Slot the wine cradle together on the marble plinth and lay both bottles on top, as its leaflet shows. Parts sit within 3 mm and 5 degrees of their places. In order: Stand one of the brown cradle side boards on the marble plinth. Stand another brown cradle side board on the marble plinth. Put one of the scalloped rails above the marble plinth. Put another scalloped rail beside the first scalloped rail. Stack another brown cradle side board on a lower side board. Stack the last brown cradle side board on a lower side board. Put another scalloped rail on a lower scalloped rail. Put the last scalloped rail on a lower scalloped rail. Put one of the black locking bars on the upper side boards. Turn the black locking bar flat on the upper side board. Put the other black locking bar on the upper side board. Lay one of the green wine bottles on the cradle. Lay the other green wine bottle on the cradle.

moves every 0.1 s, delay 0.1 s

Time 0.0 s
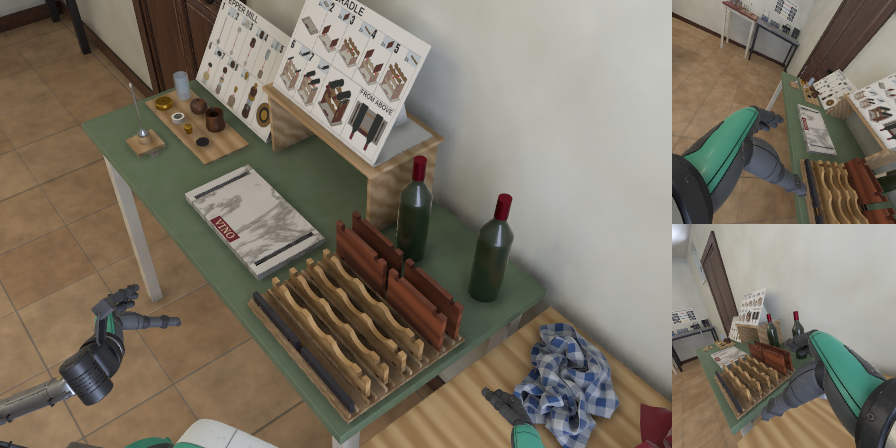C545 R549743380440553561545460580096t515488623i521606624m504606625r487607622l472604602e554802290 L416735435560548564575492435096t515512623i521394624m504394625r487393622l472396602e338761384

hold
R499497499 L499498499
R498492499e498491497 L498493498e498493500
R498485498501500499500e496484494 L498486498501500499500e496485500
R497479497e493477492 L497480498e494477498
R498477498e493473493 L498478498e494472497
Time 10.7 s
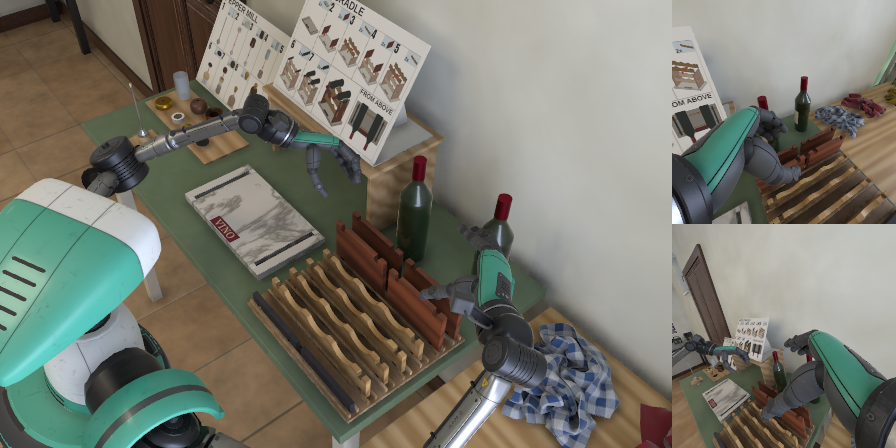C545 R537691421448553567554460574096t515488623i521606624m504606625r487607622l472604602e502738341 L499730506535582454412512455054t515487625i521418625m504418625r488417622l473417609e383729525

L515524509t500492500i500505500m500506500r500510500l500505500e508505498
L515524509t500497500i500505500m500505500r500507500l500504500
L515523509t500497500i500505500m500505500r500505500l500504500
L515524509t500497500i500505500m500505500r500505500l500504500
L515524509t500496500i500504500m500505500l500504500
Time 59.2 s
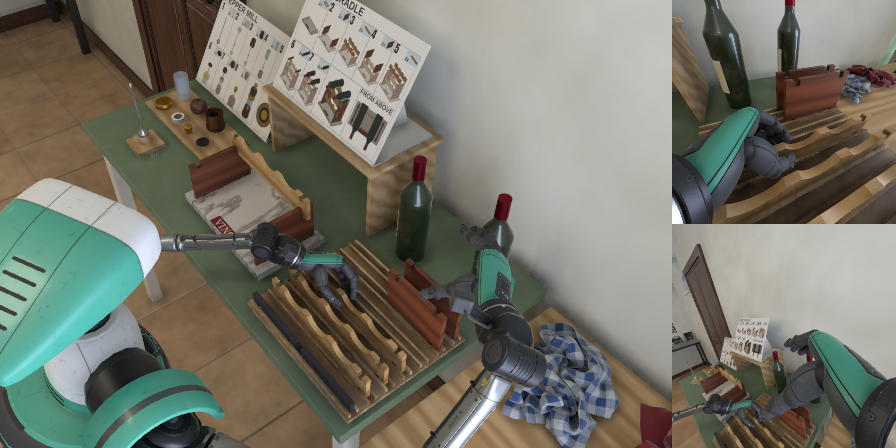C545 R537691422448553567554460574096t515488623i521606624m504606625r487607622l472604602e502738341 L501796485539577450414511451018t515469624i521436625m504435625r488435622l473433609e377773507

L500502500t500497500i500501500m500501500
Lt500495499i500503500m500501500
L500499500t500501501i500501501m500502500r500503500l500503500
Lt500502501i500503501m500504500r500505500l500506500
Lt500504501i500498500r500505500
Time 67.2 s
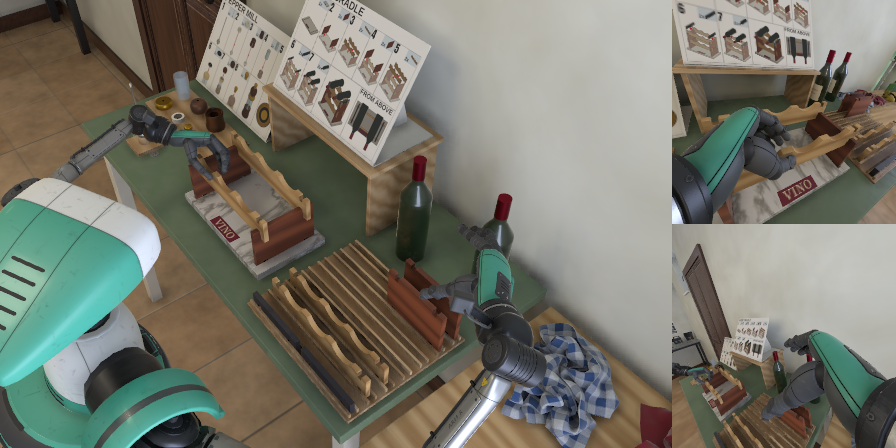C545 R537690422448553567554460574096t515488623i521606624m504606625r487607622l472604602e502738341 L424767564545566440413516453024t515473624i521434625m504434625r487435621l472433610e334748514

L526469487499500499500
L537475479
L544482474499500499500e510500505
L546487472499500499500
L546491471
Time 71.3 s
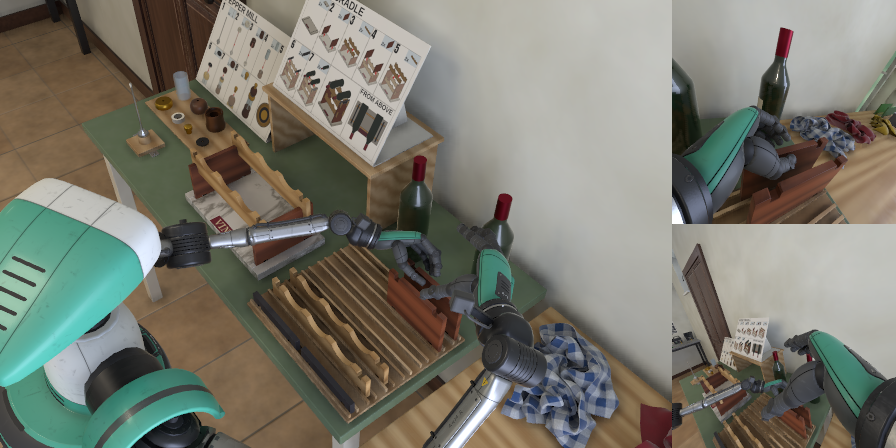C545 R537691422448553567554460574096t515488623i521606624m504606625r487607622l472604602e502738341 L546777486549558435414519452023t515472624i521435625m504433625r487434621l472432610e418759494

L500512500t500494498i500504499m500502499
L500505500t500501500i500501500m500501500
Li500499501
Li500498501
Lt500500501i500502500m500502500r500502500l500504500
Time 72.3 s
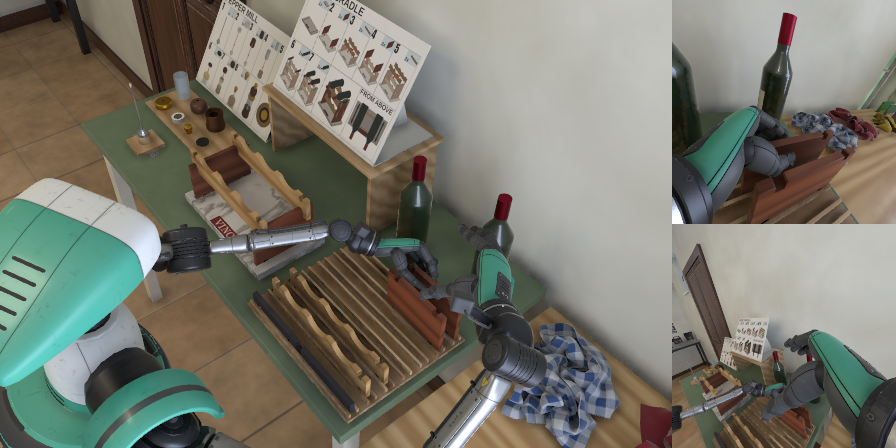C545 R537691422448553567554460574096t515488623i521606624m504606625r487607622l472604602e502738341 L546783486550558435415519452011t515468624i521441626m504442625r487441621l472441610e418760492

L500500500m500505500r500505500l501505499
Lm500505500r500505500
Lt500492498i500505499m500500499l500501500
Lt501484496i499508498m500500499
Lt501480494i499510497m500502498
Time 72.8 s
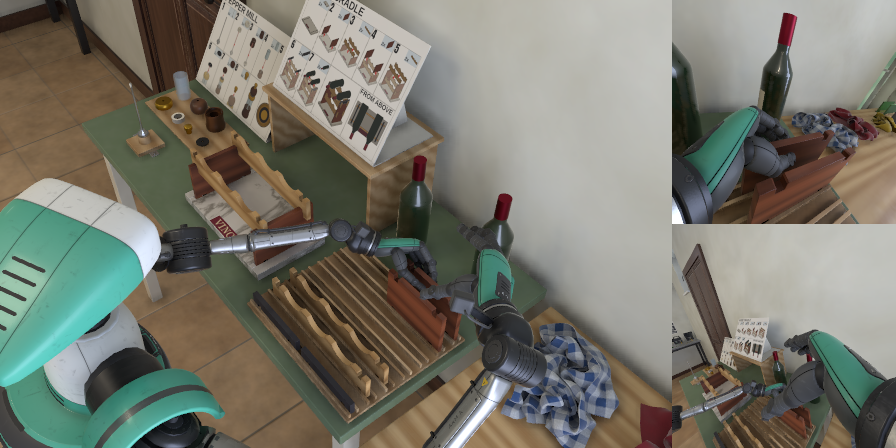C545 R537691422448553567554460574096t515488623i521606624m504606625r487607622l472604602e502738341 L546783486550558435415519452009t516467624i521442626m504445626r487448622l472447609e418760492

Lt501483494m500505497
Li500511496m501506497r501503499
hold
hold
L500493500
L499485500
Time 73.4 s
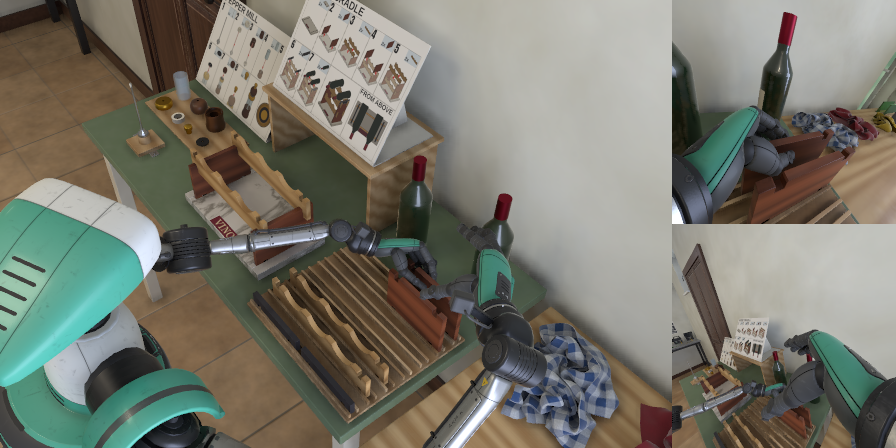C545 R537691422448553567554460574096t515488623i521606624m504606625r487607622l472604602e502738341 L546783486550558435415519452007t516465624i521442626m504445625r487449622l472447609e418760492

L497473502501499500500
L492465505501498500500
L484458512500495499500e480494526
L475457518499492499500
L467461523499489500500
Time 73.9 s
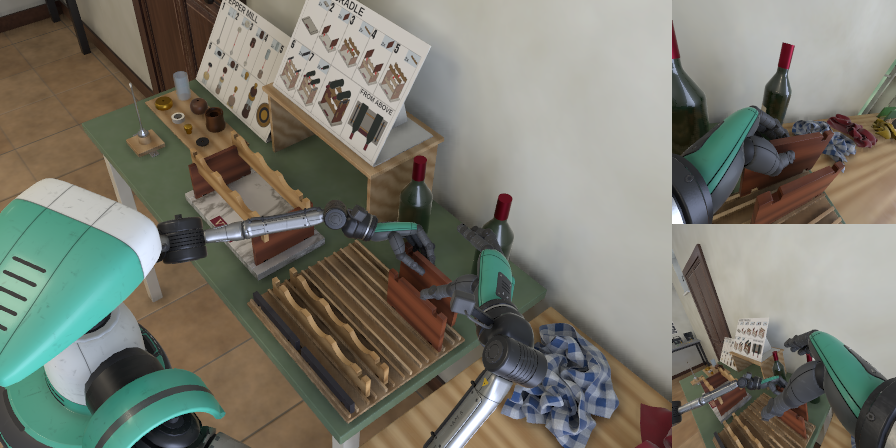C545 R538691421447552567554460574096t515488623i521606624m504606625r487607622l472604602e502738341 L543769488552558438417520448007t516465624i521442626m505445625r487449622l472447609e413758499

L462466526499488500500
L459471529500487500500
L458475530500487500500
L457478531499486500500
L457481532499486500500
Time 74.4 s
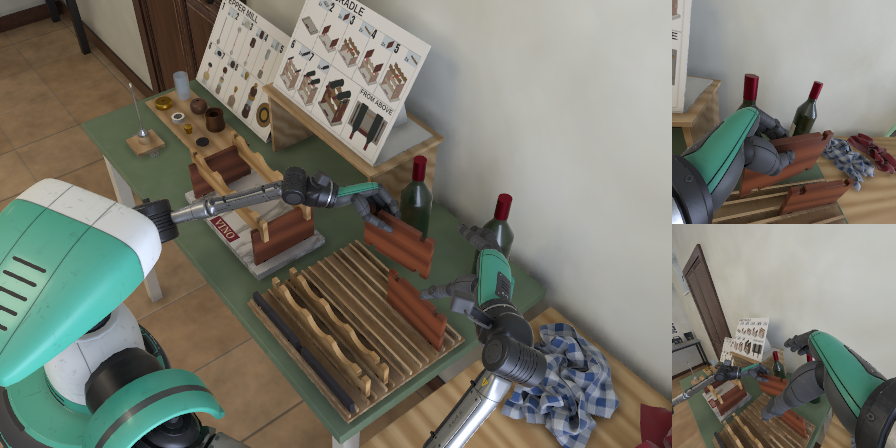C545 R537691422447553567554460574096t515488623i521606624m504606625r487607622l472604602e502738342 L524752503565558451431520431007t516465624i521442626m505445625r488449622l472447609e395759511

L456483532500486500500
L456485532500486500500
L455487532499485500500e462496508
L455488532499485500500e462494507
L455489533500485500500e463493506
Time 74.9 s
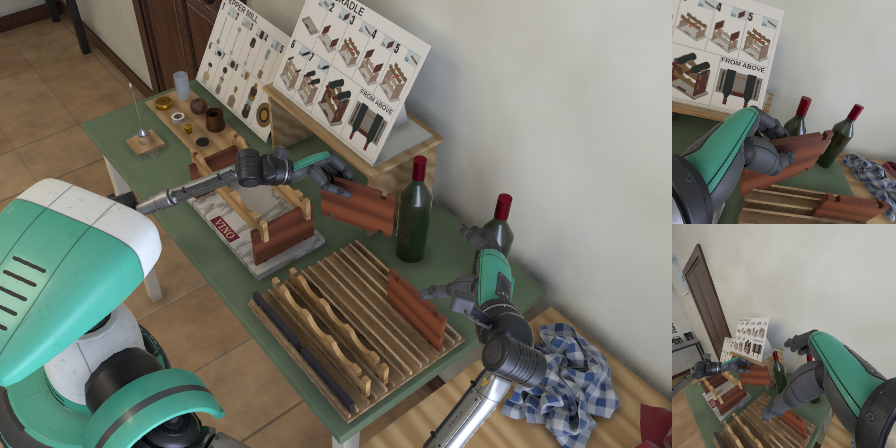C545 R537691422447553567554460574096t515488623i521606624m504606625r487607622l472604602e502738342 L502744521576557470452519415007t516465624i521442626m505445625r488449622l472447609e376759517

L455491533500485500500e464493504
L456491534499485500500e464490503
L456491534499485500500
L455493533500485500500
L455494533500485500500t500484495m500505498r500503499
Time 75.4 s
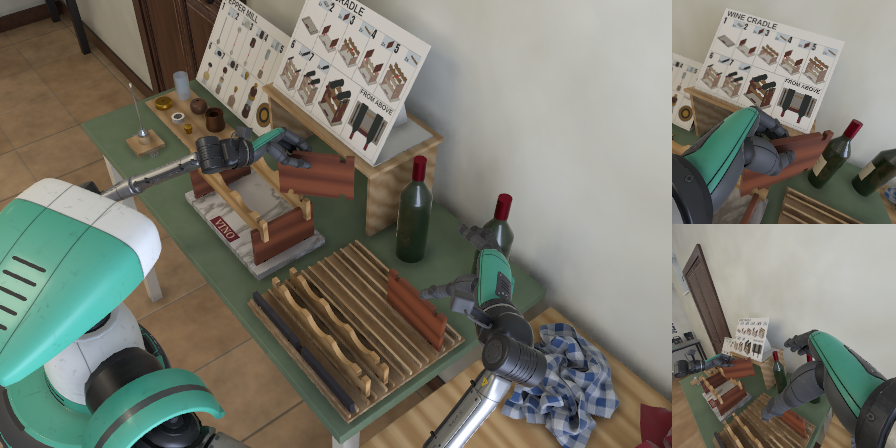C545 R537691422447553567554460574096t515488623i521606624m504606625r487607622l472604602e502738341 L479738539582556491477519404007t516465624i521442626m505445625r488449622l472447609e356755519

L455495534499484500500
L455495534499484500500e464476496
L455496534500484500500e464471495
L455496534500484500500e467470493
L456497533500485500500e474481491
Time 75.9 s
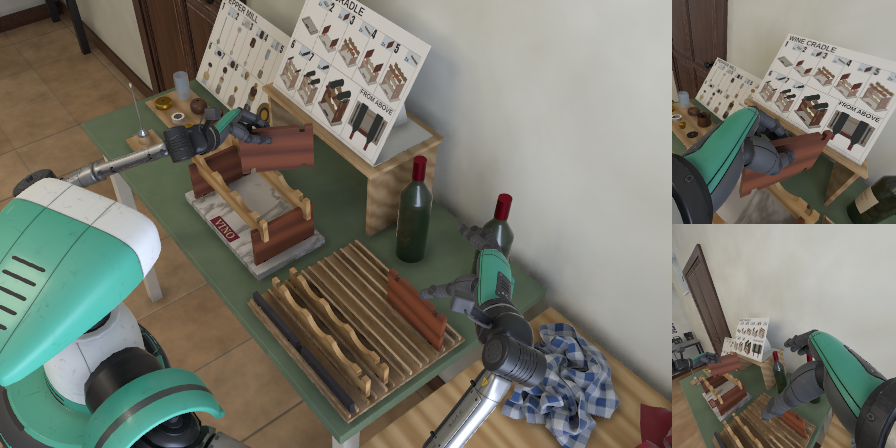C545 R537690422447553567554460574096t515488623i521606624m504606625r487607622l472604602e502738341 L455736558582555515505519402007t516466624i521442626m504445625r487449622l472447609e337744517

L456498533500485500500
L455501534499484501500
L455502535499483501500
L456503534499484500500e497519491
L459506531499485500500e497515492
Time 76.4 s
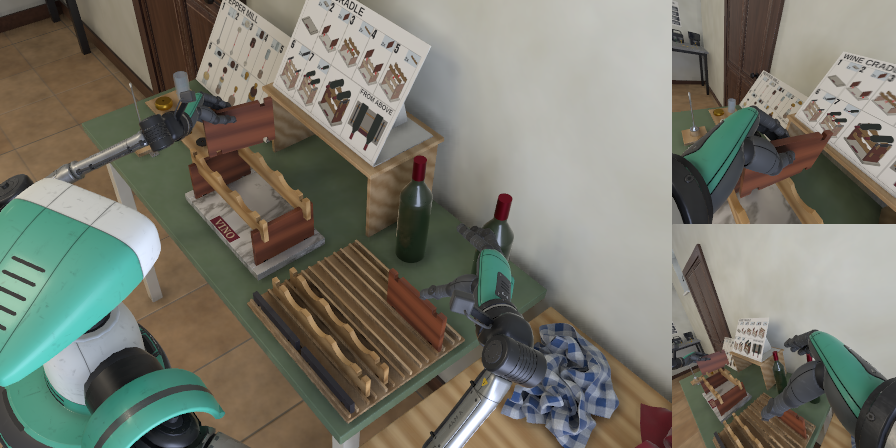C545 R537691422448553567554460574096t515488623i521606624m504606625r487607622l472604602e502738341 L433735576575556536531518407007t516466624i521442626m504445625r487449622l472447609e329746512

L466508526499488500500e497512493
L475509519500491500500e498509494
L485510511500494500500
L493509505
L498506501
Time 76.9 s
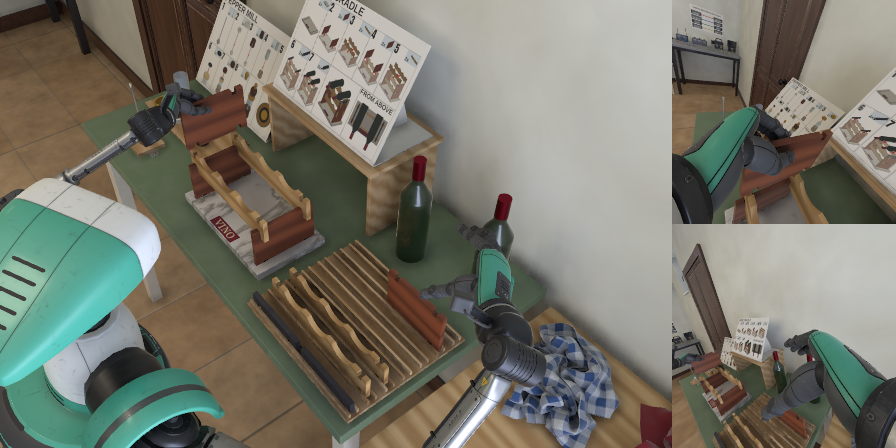C545 R537690422448553567554460574096t515488623i521606624m504606625r487607622l472604602e502738341 L418739588567556549548517414007t516466624i521442626m504445625r487449622l472447609e327752508

hold
hold
hold
hold
L498505502500501500500
L497510503499502500500
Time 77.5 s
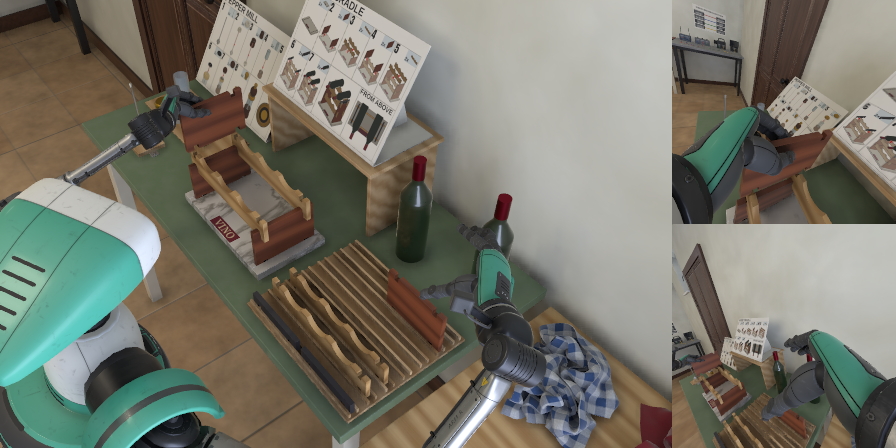C545 R537691422448553567554460574096t515488623i521606624m504606625r487607622l472604602e502738341 L417741589567556549549517414007t516466624i521442626m504445625r487449622l472447609e327753508

L497513502
L499513501
L500512500
L500508500
L499505500
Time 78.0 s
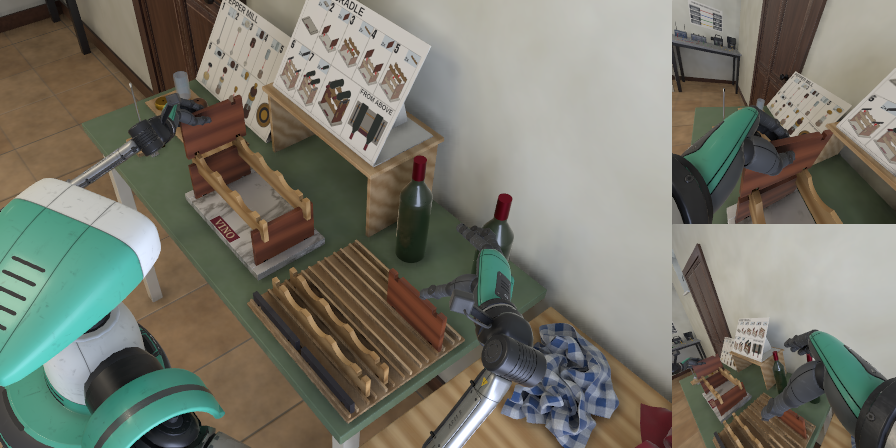C545 R537691422448553567554460574096t515488623i521606624m504606625r487607622l472604602e502738341 L416747589568556548547516413007t516466624i521442626m504445625r487449622l472447609e327757506

L499503500t499484494m500504498
L500502499
L500502499
L500504500
L500505500e498499499
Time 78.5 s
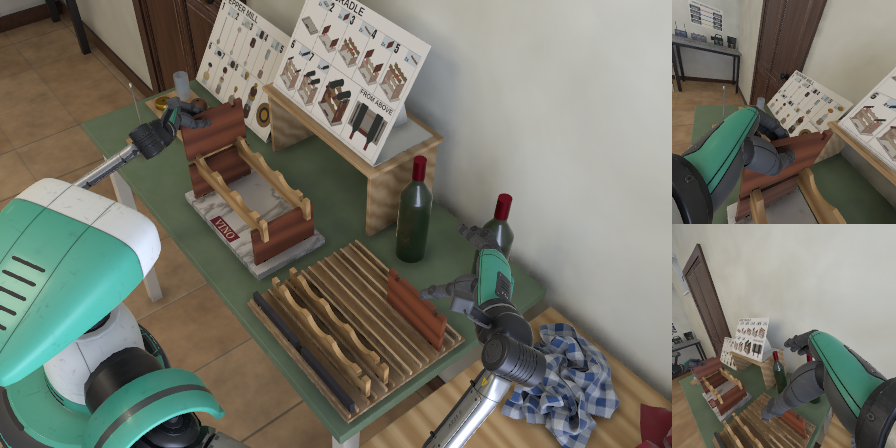C545 R537691422448553567554460574096t515488623i521606624m504606625r487607622l472604602e502738341 L416749589568556548547517413007t516466624i521442625m504445625r487449622l472447609e327758505

L500505500
L500504500
L500505499
L500504499
hold
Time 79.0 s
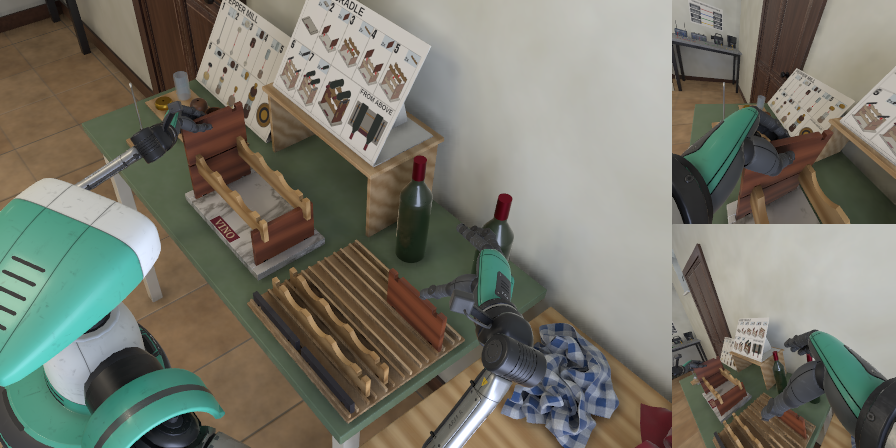C545 R537691422448553567554460574096t515488623i521606624m504606625r487607622l472604602e502738341 L416752589568556548547517414007t516466624i521442625m504445625r487449622l472447609e326758504

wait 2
Lt499492498i499505498m500502499r501502499
Lt499500500i500501500m500501500r500501500
L500500500t500501500i500499500m500499500r500499500l500499500
Lt500501500i500498500m500498500r500498500l500498500
L500499501t500501500i500497500m500497500r500497500l500497500
L500498501t500502500i500497500m500497500r500497500l500496500
L499498500t499505500i500496500m500493500r500492500l500493500e506510498
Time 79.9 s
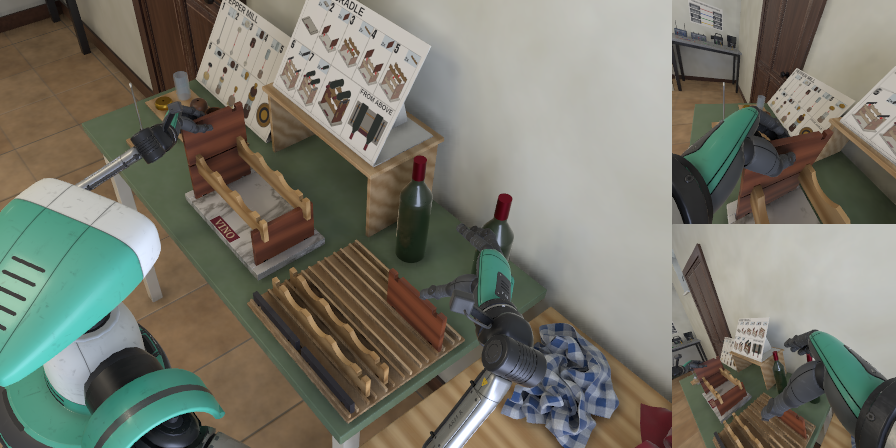C545 R537691422448553567554460574096t515488623i521606624m504606625r487607622l472604602e502738341 L416752590568556548547516413012t516468624i521439626m504443625r487447622l472444609e326758504

Lt499504500r500490500l500489500e512521495
Lm500495500e517526493
L500500500t500499500r500495500e520526492
L499498499t500501500i500497500m500497500r500495500l500496500e517520493
L495494496m500497500e507510495
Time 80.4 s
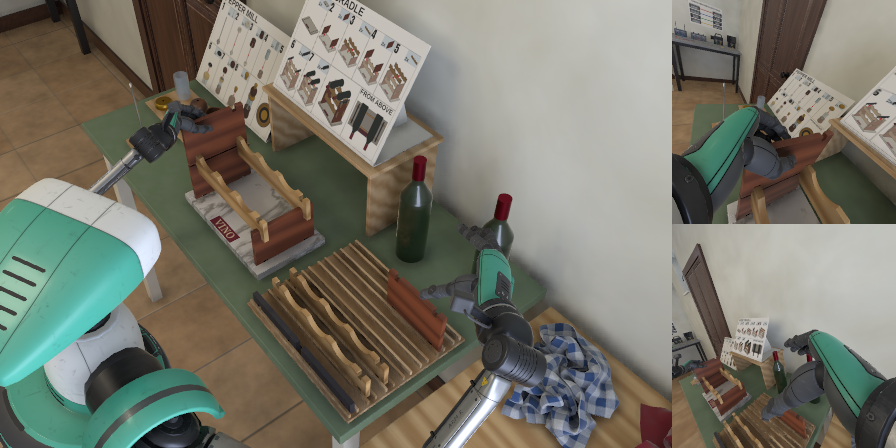C545 R537690422448553567554460574096t515488623i521606624m504606625r487607622l472604602e502738341 L416752589568556548547516413021t515472624i521436626m504436625r487436622l472433609e333768501

L490486492
L484478487
L482471485
L487468486500501500500
L498467484500504501500
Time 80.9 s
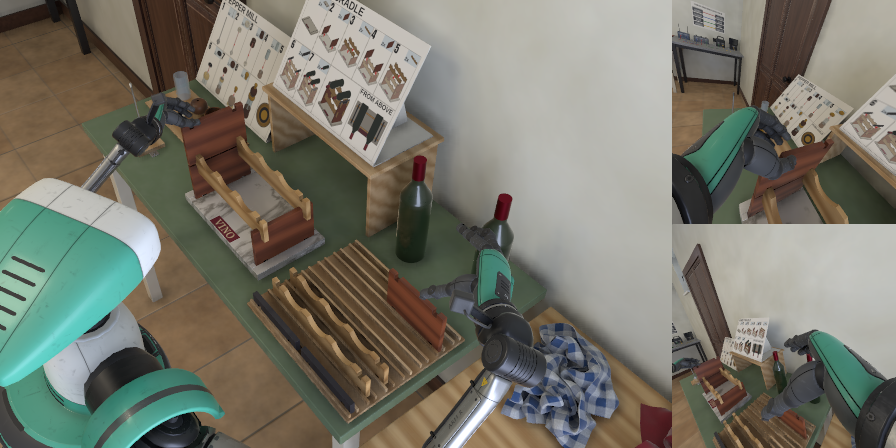C545 R537691422448553567554460574096t515488623i521606624m504606625r487607622l472604602e502738341 L410743585568556548547517414025t515473624i521433626m504433625r487433622l472431609e333770499

L512467476500508501500e498485512
L524471469500511500500e499485513
L532480465500513500500e502488512
L538489464500515500500e504491510
L541496464500516500500e504491509
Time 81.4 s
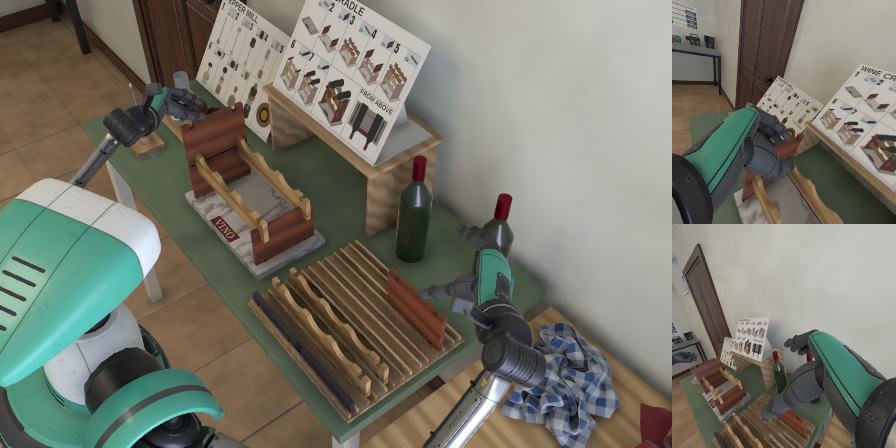C545 R537691422448553567554460574096t515488623i521606624m504606625r487607622l472604602e502738341 L420728569574556536532517407025t515473624i521433626m504433625r487433622l472431609e333764505

L542500465500516500500e504491509
L543503466500516500500e505491509
L544504466500516500500e507490510
L544507466500516500500e508489511
L544509467500516500500
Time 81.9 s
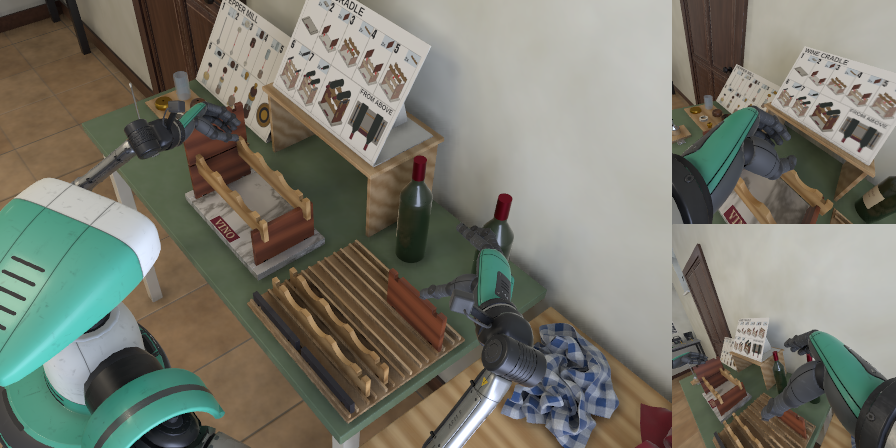C545 R537690422448553567554460574096t515488623i521606624m504606625r487607622l472604602e502738341 L442729549581557513504517402025t515473624i521433626m504433625r487433622l472431609e336758510

L544510467500516500500
L544510468500515499500
L544511468500515499500
L545513468500516500500
L545514468500516500500
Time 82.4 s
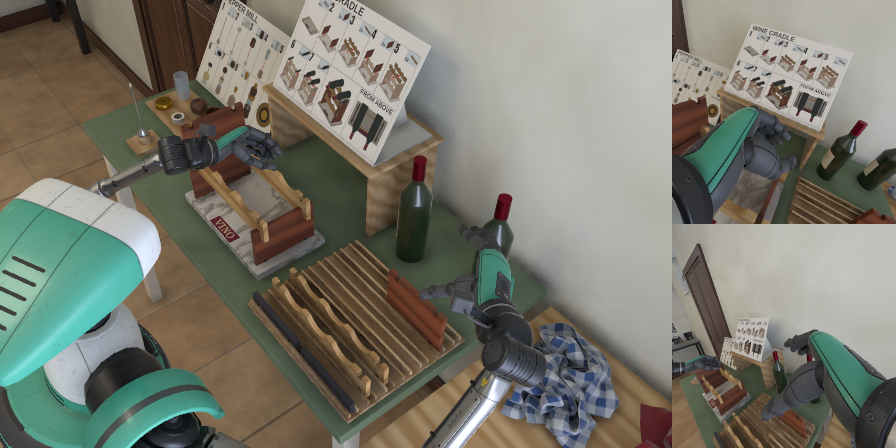C545 R537691422448553567554460574096t515488623i521606624m504606625r487607622l472604602e502738341 L465734531582557491477518404025t515473624i521433626m504433625r487433622l472431609e346756516

L545514469500515499500
L545515469500515499500
L546516469500515500500
L546516469500515500500
L545516469500514500500
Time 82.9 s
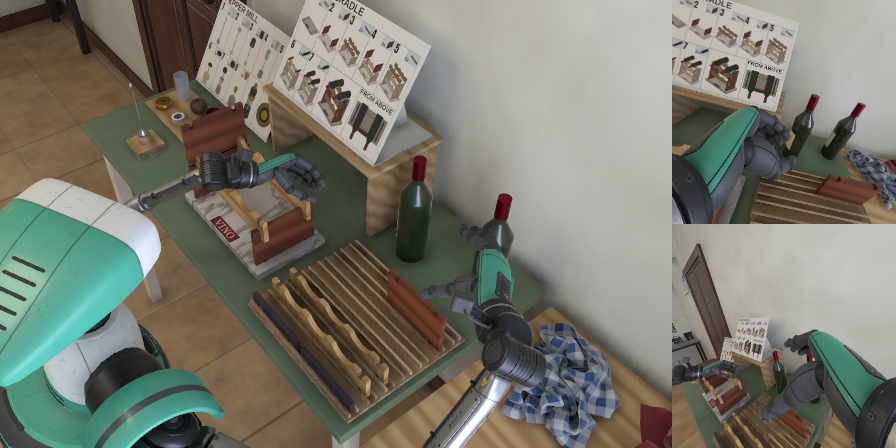C545 R537691422448553567554460574096t515488623i521606624m504606625r487607622l472604602e502738341 L488742513576557469452517414025t515473624i521433626m504433625r487433622l472431609e365764515

L545517469500514500500
L545518469500514499500e535503492
L545519470500515499500
L545519470500514499500
L545520470500514500500
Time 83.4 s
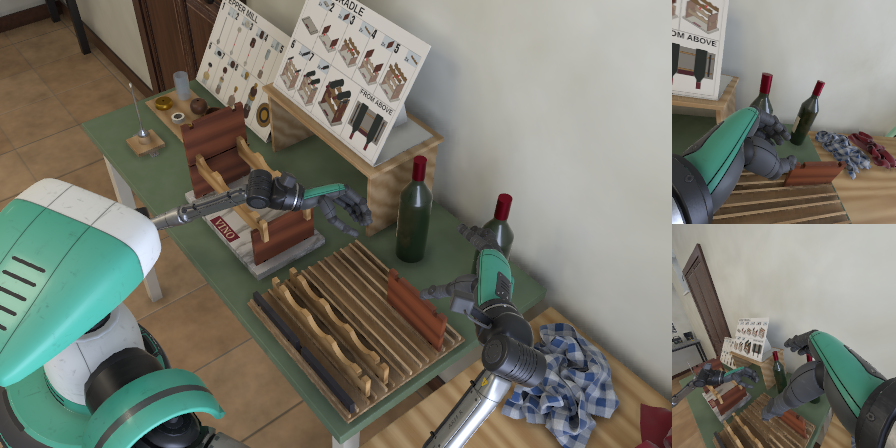C545 R537691422448553567554460574096t515488623i521606624m504606625r487607622l472604602e502738341 L509750498566557452433517428025t515473624i521433626m504433625r487433622l472431609e384766511

L545521470500514500500
L543522471500513500500
L538521474500511499500
L530520480500509499500
L521518487500506500500
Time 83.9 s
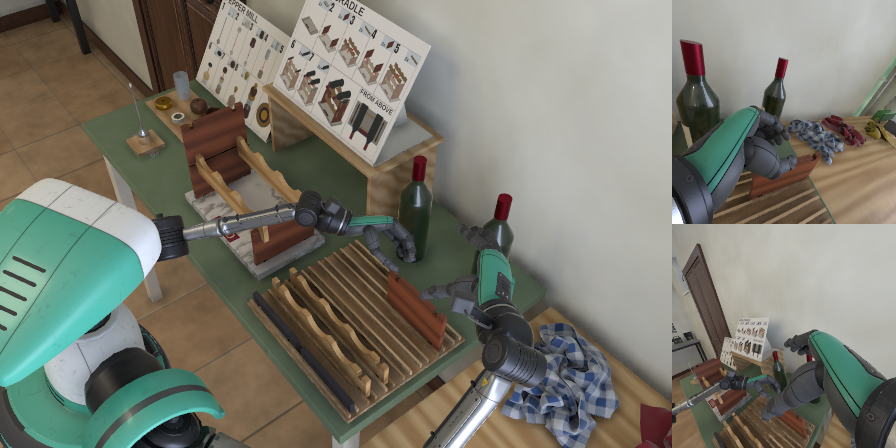C545 R537691422448553567554460574096t515488623i521606624m504606625r487607622l472604602e502738341 L532762481551557436416517448025t515473624i521433626m504433625r487433622l472431609e403764503

L511514494
L504510498
L500505499
hold
hold
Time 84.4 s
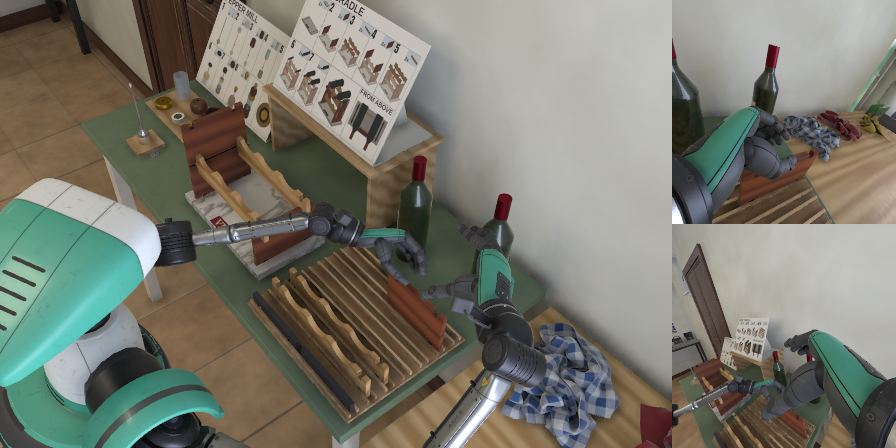C545 R537691422448553567554460574096t515488623i521606624m504606625r487607622l472604602e502738341 L536767478549557434414517451025t515473624i521433626m504433625r487433622l472431609e408763499

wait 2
L501503501501500499500
L502508502502500498500t500499500i500501500m500501500r500501500l501501500
L501518501502500498500
L500525500m501500500
L500527500t500499500i500501500m500501500r500501500l500501500
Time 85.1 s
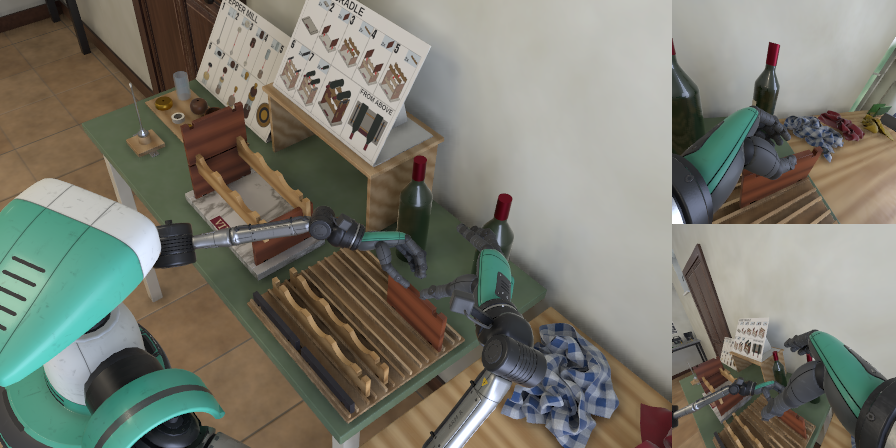C545 R537691422448553567554460574096t515488623i521606624m504606625r487607622l472604602e502738341 L536771479550558436415520452024t515473624i521434626m504434625r487433622l473431609e408765499

L500524500t500498500i500502500m500502500r500502500l500502500e498504498
L500518500t500496499i500503499m500501500e499502499
L499512500t500499500i500501500m500501500
L499506500
hold
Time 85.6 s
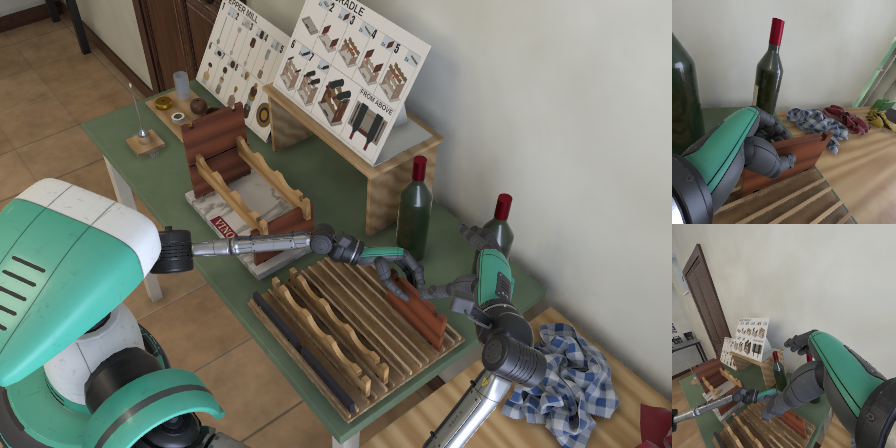C545 R537691422448553567554460574096t515488623i521606624m504606625r487607622l472604602e502738341 L536782479550558436415520452019t515470624i521436625m504435625r487435622l473433610e407767497

hold
Lt500498500i500503500m500503500r500503500l500503500
Lt500495500i500506500m500505500r500505500l500505500
Li500506500m500505500r500505500l500505500
Lt500495500i500506500m500505500r500506500l500506500
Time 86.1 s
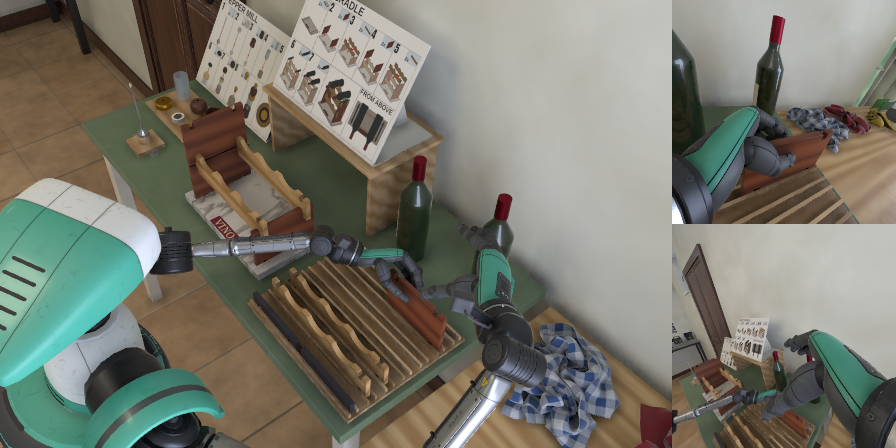C545 R537691422448553567554460574096t515488623i521606624m504606625r487607622l472604602e502738341 L536783479550558436415520452014t515468624i521440626m504439625r487439622l473437610e407768497

Lt500501500i500501500m500505500r500506500l500506500
Lt500501500i500501499m500505500r500506500l500506500
Lm500505500r500506500l500506500
Lm500505500
Lt500493498i500503499m500500499
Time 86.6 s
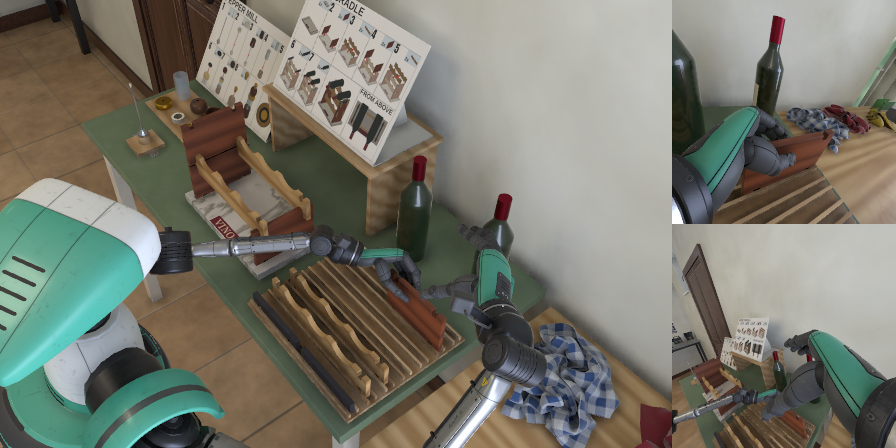C545 R537691422448553567554460574096t515488623i521606624m504606625r487607622l472604602e502738341 L536783479550558436415520452010t515469625i521441625m504446626r487448622l472446610e407768497

Lt501486496i499506498m500501498
Lt501481493i499509497m500502497
Lt501482494i499510497m500505498r501501499
L500499500t501484495r501502499
hold
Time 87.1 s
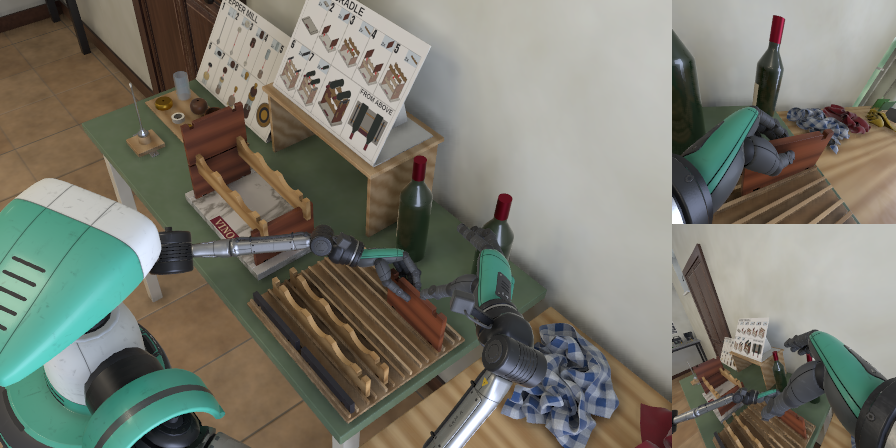C545 R537691422448553567554460574096t515488623i521606624m504606625r487607622l472604602e502738341 L536783479550558436415520452007t516466624i521442625m504445625r487448622l472447610e407768497

Lr500503498
Lr500503499
hold
L500498500
L500493500r501501499
L499486500
L492476504500496500500
L485469508500492500500
